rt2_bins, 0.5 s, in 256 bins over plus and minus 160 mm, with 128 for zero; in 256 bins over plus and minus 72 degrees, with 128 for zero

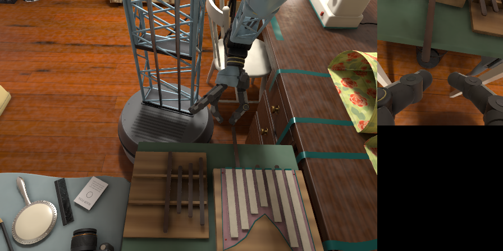R 314 380 34, 75 9 -66, 28 -94 18, 20, tips 0 -23 176, 30 122 159, 0 21 178, -30 122 159. Camera 852 396 706, -56 -16 -81, -30 95 2

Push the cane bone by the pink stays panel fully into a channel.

0 154 137 132 128 127 128 221 128 128 128 128 128 128 128 128 128 128 128 128
